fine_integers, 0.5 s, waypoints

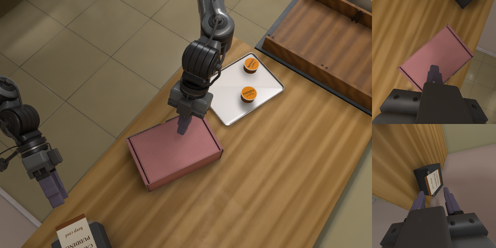R 431 -333 926, 89 -2 -46, 46 -4 89, 48. L 423 16 951, 25 -34 -91, -82 -58 0, 0. Base. Camera 708 -153 1721, -34 22 -91, 49 87 2
43120,-33302,92592,15882,15149,9500,4806,42263,1639,95054,25660,-13263,5743,0,0,0,0

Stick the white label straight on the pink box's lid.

45083,-34107,90764,15510,14840,9428,4806,46625,4631,96844,22436,-17286,5031,0,-1,26,-3
